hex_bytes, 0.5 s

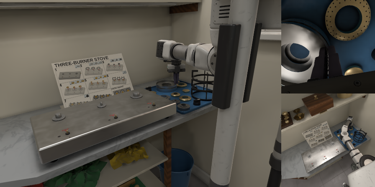R 219 398 1258, 0 100 -1, 100 0 5, 4. Base. Camera 1269, -2 35 94, 100 6 0

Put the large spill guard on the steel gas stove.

7FF7FD79F800800800FEF800800800
